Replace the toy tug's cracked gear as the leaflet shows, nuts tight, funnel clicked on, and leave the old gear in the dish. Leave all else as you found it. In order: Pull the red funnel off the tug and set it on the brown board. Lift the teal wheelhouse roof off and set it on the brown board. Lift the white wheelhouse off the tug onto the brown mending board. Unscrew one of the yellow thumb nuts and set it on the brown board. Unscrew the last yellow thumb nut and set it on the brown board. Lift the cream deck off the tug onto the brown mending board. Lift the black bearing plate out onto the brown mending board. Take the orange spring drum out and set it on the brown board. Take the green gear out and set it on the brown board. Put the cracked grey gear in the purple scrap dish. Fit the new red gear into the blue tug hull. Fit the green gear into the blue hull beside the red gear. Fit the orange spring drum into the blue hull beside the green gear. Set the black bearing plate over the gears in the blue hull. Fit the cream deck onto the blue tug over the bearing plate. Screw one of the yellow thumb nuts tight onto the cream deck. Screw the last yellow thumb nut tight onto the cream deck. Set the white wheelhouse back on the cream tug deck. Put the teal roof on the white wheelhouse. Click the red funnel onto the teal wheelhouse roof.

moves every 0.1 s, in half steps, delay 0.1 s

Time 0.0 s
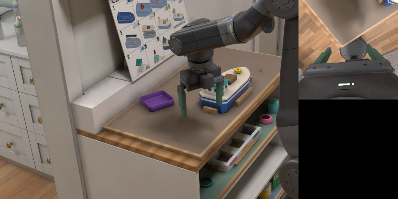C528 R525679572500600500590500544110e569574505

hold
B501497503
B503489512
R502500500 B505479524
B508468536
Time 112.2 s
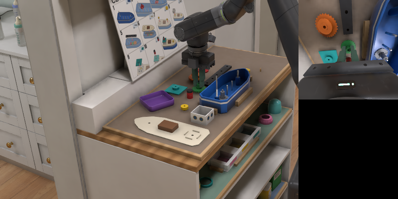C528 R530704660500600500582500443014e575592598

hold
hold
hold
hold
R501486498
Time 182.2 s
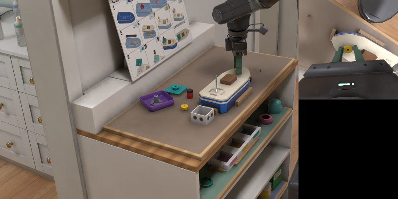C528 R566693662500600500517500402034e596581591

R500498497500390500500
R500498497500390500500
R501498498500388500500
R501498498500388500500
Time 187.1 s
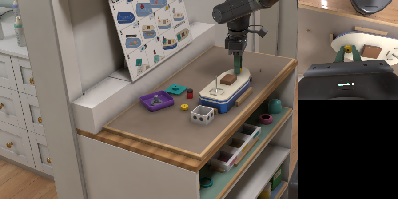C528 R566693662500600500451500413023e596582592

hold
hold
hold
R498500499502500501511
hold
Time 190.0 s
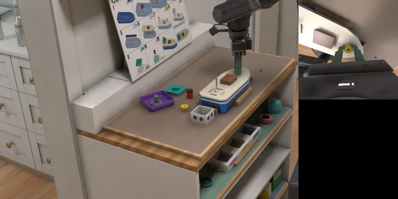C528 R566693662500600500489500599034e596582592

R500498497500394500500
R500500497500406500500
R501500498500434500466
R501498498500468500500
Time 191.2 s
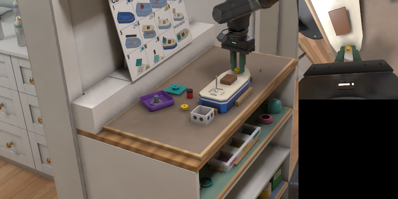C528 R566693662500600500438500579023e596581592

R501500498500608500500
R500500497500610500500
R500500497500610500500
R500500497500612500500
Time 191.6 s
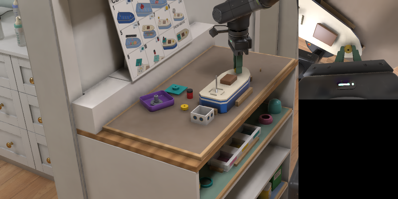C528 R566693662500600500512500599023e596581591

R500500497500612500500
R500500497500610500500
R500500497500610500500
R500500497500612500500
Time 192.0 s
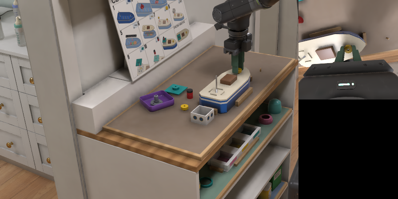C528 R566693662500600500581500559023e596581591

R500500497500612500500
R500500497500610500500
R500500497500610500500
R500500497500612500500
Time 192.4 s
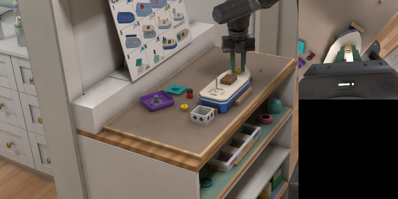C528 R566693662500600500598500481023e596581591

R500500497500612500500
R500500497500610500500
R500500497500610500500
R500500497500612500500
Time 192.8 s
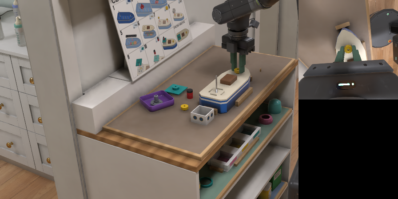C528 R566693662501600500553500415023e596582592

R500500497502612501500
R500500497502610501500
R498500499502604501500
R498500499500594500500
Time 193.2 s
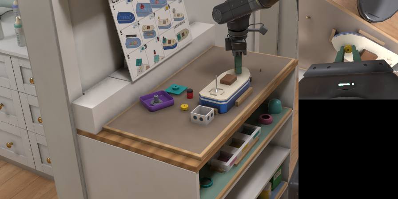C528 R566693662500600500475500403023e596582592

R498500499500568500511
R498500499502532501500
hold
R498500499500502500500
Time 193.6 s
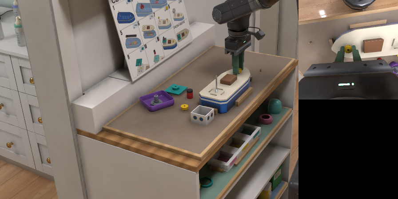C528 R566693662500600500439500421034e596582592

hold
R501498498
R501498498500480500500
R501498498500448500500
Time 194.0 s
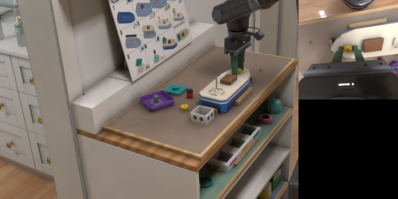C528 R566693662500600500440500420034e596582592

R501498498502420501500
R500498497502400501500
R500498497500392500500
R501498498500390500500
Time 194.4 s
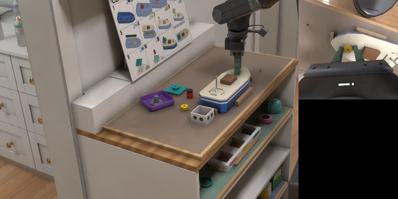C528 R566693662500600500497500400034e596582592

R501500498500390500500
R501500498500388500500
R500498497500388500500
R500498497500390500500
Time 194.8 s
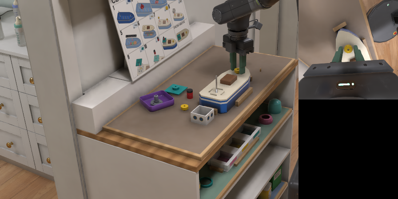C528 R566693662500600500571500430034e596582592

R501498498500390500500
R501500498500388500500
R501498498500388500500
R500498497500390500500
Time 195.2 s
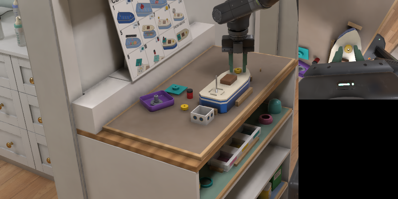C528 R566693662500600500600500504034e596582592

R500498497500390500500
R501500498500390500500
R501500498500390500500
R501498498500388500500
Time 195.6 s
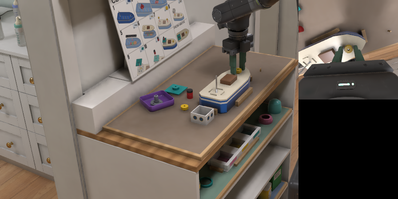C528 R566693662500600500566500576034e596582592

R500498497500388500500
R500498497502390501500
R501498498502390501500
R501498498500390500500
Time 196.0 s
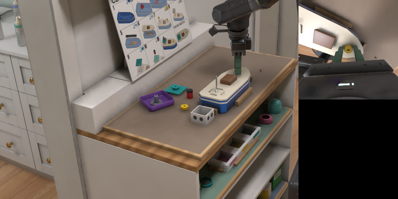C528 R565693661500600500489500599034e596581592

R501500498500396500500
R500500497500406500500
R501498498500432500466
R501498498500468500500
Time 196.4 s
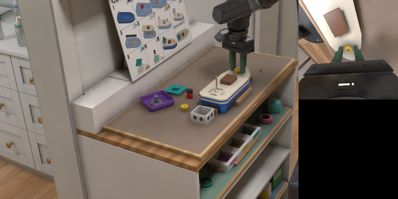C528 R566693661500600499426500567034e596582592

hold
hold
hold
hold
hold
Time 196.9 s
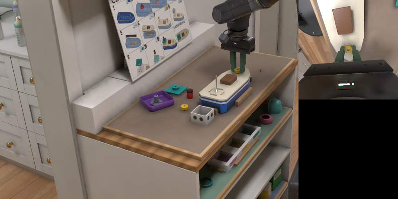C528 R566693662500600499421500562023e596582592

hold
R500498497500534500500
R500498497501570498500
R500498497501594498500
R500498497500604500500
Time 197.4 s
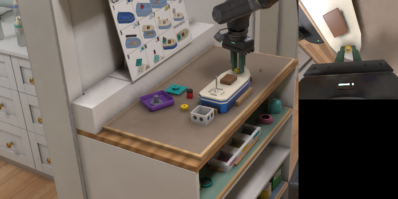C528 R566693662500600500454500589023e596582592

R500498497500610500500
R500498497500612500500
R500498497500612500500
R500498497500612500500
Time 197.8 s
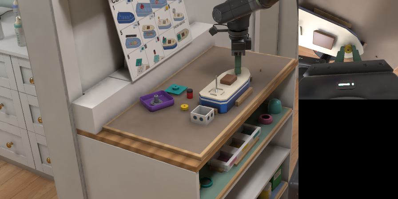C528 R566693662500600500534500594023e596582592

R500498497500612500500
R500498497500612500500
R500498497501612498500
R500498497501612498500
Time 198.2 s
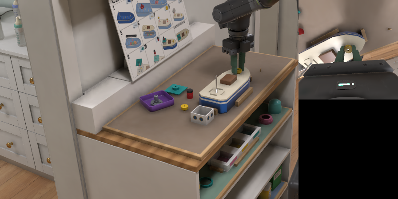C528 R566693662500600500592500539023e596582592

R500498497500612500500
R500498497500612500500
R500498497500612500500
R500498497500612500500
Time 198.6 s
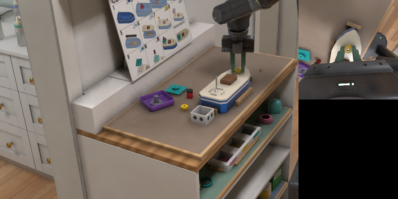C528 R566693662500600500595500468023e596582592

R500498497500612500500
R500498497500612500500
R500498497500612500500
R500498497500610500500
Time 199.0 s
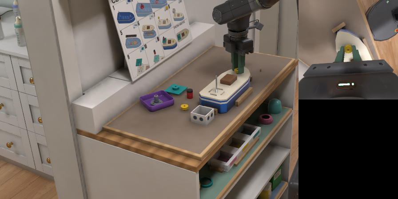C528 R566693662500600500531500405023e596582592

R500498497500602500500
R500498497500586500500
R500498497500552500500
hold
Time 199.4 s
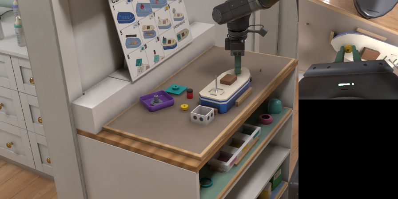C528 R566693661500600500474500404023e596582592

hold
hold
R498498499500516500500
R498498499502528501500
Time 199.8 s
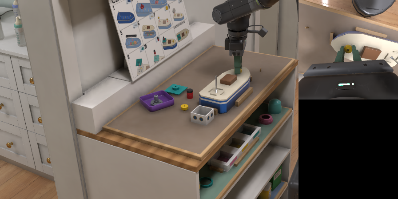C528 R566693661500600500469500405023e596582592

R498498499502532501500
R498498499500530500500
R500498500500522500500
hold
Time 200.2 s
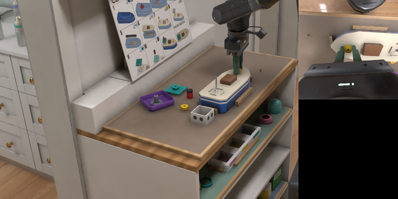C528 R566693661500600500453500412023e596582592

hold
hold
R500498497500502500516
hold
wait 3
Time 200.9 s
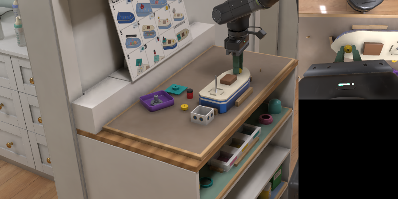C528 R566693661500600500452500413029e596582592

hold
R501500498
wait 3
R501484498
R497472497502498501500
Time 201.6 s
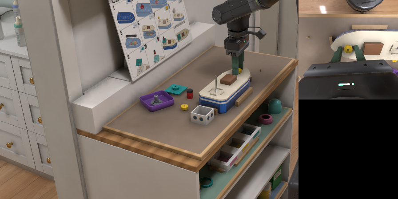C528 R566693661501600499451500413039e596581591

R488468490502486501500
R471470478500470500500
R448468463500440500500
R428466449500412500500
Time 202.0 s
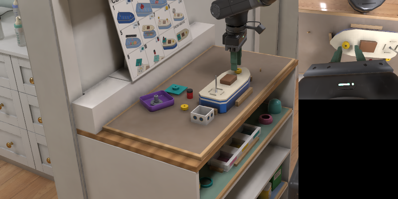C528 R561686659500600500466500406039e597580587

R421466445500396500500
R422470446500390500500
R427474447500386500500
R428476449499384502500
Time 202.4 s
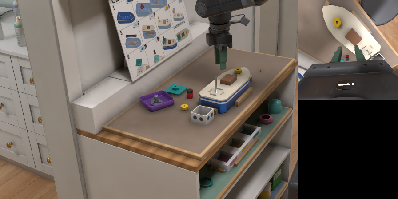C528 R545680647500600501541500409039e594579580

R427480450499384502500
R430488450500384500500
R430502450500386500500
R431518451500386500500
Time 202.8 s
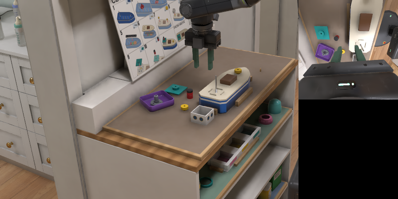C528 R529677637500600501596500472039e589580577

R437542457499384502500
R448566463497386500500
R464586474500394500500
R479590485500408500500
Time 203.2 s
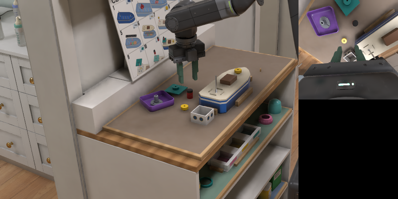C528 R516688628500600500585500553039e578584578

R491572492499438502500
R498546496499466502500
R503520497502486501500
hold
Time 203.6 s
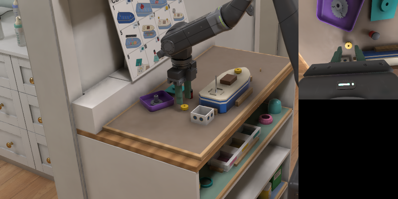C528 R514701627500600500557500582039e573587581

R503498500
R502498501
hold
hold
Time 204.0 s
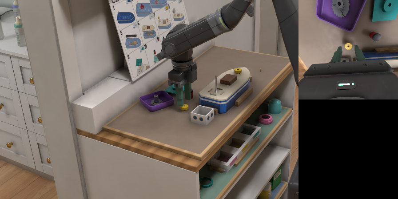C528 R514702627500600500557500582039e573587581

R500512500
R502522501
R502526501
R503522500
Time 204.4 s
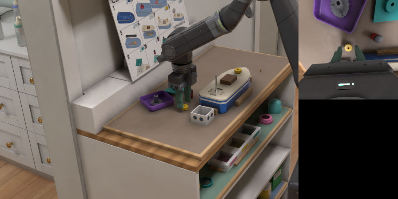C528 R514705627500600500557500582039e571588582

R501512498
R501504498
hold
R501498498500500500461
hold
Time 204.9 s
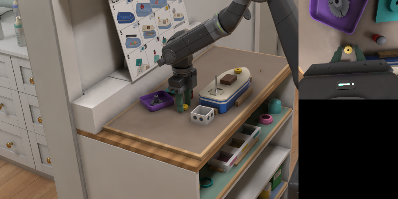C528 R514707627500600500557500582039e570589582

hold
hold
hold
hold
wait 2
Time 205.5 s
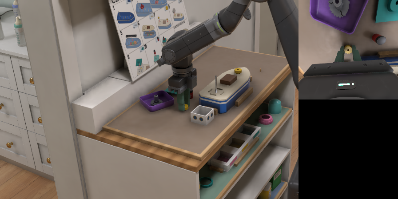C528 R514707627500600500557500582023e570589582

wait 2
R503486500500486500500
R503472500500466500500
R508452499500438500500
R513440500500414500500
R518438500500402500500
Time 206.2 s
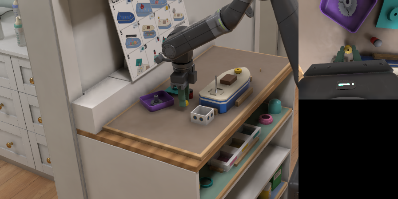C528 R515700627500600500527500596023e575586580

R523444498500398500500
R527448499500396500500
R531452500500396500500
R534456500500394500500
